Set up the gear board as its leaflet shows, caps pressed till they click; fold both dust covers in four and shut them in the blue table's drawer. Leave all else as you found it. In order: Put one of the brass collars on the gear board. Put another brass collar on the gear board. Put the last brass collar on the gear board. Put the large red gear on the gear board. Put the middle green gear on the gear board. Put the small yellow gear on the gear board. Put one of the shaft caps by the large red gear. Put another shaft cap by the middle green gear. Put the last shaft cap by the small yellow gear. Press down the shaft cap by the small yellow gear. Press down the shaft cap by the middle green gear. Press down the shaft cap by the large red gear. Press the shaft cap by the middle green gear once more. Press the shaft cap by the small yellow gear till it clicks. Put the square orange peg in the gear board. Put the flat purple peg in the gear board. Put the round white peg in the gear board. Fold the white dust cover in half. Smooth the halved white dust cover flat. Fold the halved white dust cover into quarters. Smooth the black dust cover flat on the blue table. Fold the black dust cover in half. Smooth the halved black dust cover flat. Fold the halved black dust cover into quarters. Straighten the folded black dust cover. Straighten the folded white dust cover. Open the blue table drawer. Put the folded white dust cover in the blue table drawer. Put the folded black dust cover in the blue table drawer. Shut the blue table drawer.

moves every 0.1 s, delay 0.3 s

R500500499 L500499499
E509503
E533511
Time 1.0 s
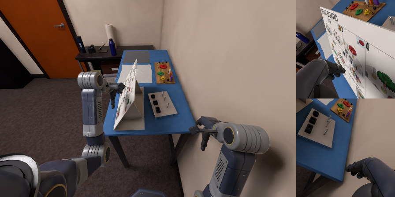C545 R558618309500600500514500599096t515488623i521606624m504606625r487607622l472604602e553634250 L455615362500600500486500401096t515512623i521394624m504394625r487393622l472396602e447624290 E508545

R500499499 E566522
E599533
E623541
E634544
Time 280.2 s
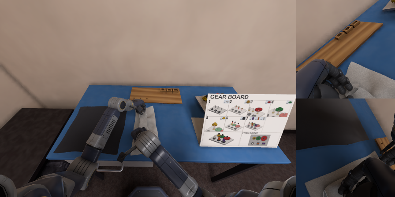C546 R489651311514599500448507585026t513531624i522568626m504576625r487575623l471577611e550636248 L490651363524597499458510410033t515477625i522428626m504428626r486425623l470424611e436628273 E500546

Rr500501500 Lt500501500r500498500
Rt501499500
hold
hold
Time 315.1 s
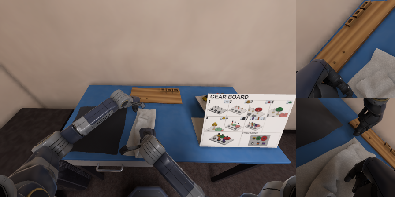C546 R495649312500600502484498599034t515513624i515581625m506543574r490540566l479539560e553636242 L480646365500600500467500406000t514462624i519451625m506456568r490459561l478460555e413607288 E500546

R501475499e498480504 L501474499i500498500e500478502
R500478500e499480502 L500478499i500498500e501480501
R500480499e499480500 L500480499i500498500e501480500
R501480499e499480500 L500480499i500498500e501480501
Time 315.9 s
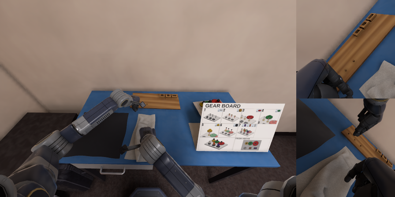C546 R495648312500600502484498599034t515513624i515581625m506543574r490540566l479539560e553636243 L480645365500600500467500406000t514462624i519451625m506456568r490459561l478460555e413607289 E500546

R500480499e499480501 L500480499i500498500e500480501
R500480499e500480501 L500481499i500498500e501480500
R501482499e500480499 L501482499i500498500e501480500
R501486498e502480497 L501486499i500498500e501482499
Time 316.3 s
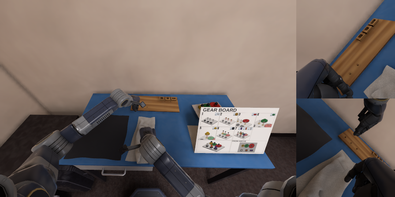C546 R495648312500600502484498599034t515513624i515581625m506543574r490540566l479539560e553637243 L480645365500600500467500406000t514462624i519451625m506456568r490459561l478460555e413608289 E500546

R500493498e501488498 L501492499i500498500e501489499
Li500498500
Li500498500
R501498500 Li500498500
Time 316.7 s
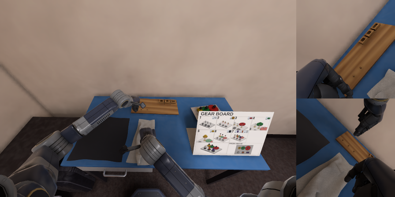C546 R495650312500600502484498599034t515513624i515581625m506543574r490540566l479539560e553636242 L480647365500600500467500406000t514462624i519451625m506456568r490459561l478460555e413607288 E500546

Li500498500
Lt500496498i500498500
R499501498500501500500 L500500498500499500500t500500499i500495501
R496503497 L499503499501498500500t500513501i498482503m500500503r500500502l501500502
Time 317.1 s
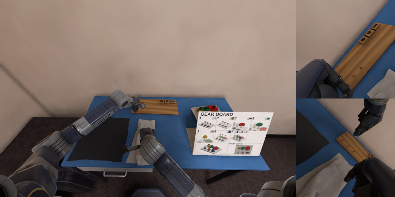C546 R495650312500600502484498599034t515513624i515581625m506543574r490540566l479539560e553636241 L480647365500600500467500406000t514462624i519451625m506456568r490459561l478460555e413607288 E500546

R491507496500502500500 L498509500501496500500t500525500i499474502m500500505r500502503l500500502
R486512496499504500500 L497516501501493500500t500525500i497470500m500500505r500502504
R483516496499505500500 L497521502501492500500t500515500r500501503l500500502
R481519495499505500500 L497523503501491501500t501505500i499491498
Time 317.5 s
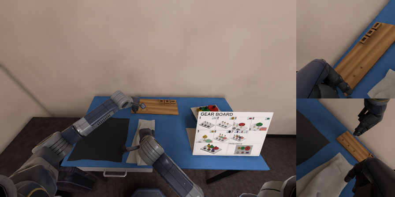C546 R493651312500600502486498599034t515513624i515581625m506543574r490540566l479539560e553636242 L480649365500600500470501405013t514474624i518436628m506456571r490460563l479460556e413608287 E500546

R482520495500505500500 L497524502501492501500r500499501l500500502
R483521495500505500500 L497524501501493500500t501499500i500501500e506507495
R484522495500506500500 L497524501501494500500t500499500i499501500l501500501e506506496
R484522495500506500500 L498524501501495500500t500499500e507506497
